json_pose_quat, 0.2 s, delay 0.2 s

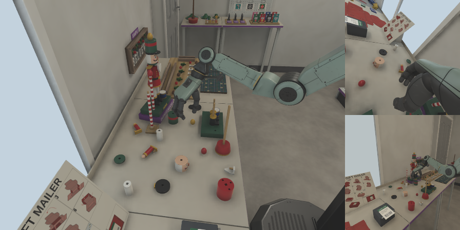R 695 -130 150, -4 0 -100, 74 67 -3, 47, tips 20 22 149, 30 88 150, 8 88 150, -14 48 79. Base. Camera 584 652 739, 18 -77 -61, -98 -20 -3
{"arm": {"position": [0.695, -0.130, 0.150], "rotation": [0.021, -0.403, -0.915, 0.007], "gripper": 0.047, "thumb": [0.020, 0.022, 0.149], "index": [0.030, 0.088, 0.150], "middle": [0.008, 0.088, 0.150], "ring": [-0.014, 0.048, 0.079]}, "base": [0.000, 0.000, 0.000]}

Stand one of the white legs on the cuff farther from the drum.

{"arm": {"rotation": [0.020, -0.404, -0.915, 0.006], "gripper": 0.037, "thumb": [0.020, 0.028, 0.148], "index": [0.030, 0.086, 0.150], "middle": [0.008, 0.086, 0.149], "ring": [-0.013, 0.048, 0.079]}, "base": [0.017, 0.000, 0.000]}
